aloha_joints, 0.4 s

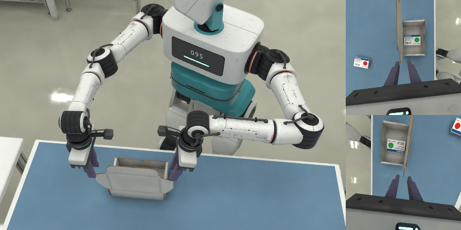R joints 94 3 -70 32 -103 104 -86, 622 -111 191, -1 3 -100, 91 42 0, 29. L joints 103 39 -90 100 98 -81 4, 497 118 192, 16 -20 -97, -84 -54 -3, 28. Torso joints 326. Base. Camera 994 422 1270, -51 -32 -80, -52 86 -1
[1.796, 0.686, -1.573, 1.752, 1.717, -1.422, 0.075, 0.22, 1.645, 0.054, -1.218, 0.565, -1.803, 1.821, -1.505, 0.22, 0.326, 0.000, 0.000, 0.000]

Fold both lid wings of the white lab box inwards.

[1.774, 0.645, -1.561, 1.612, 1.774, -1.485, -0.152, 0.22, 1.640, 0.064, -1.216, 0.588, -1.803, 1.819, -1.496, 0.22, 0.326, 0.000, 0.000, 0.000]
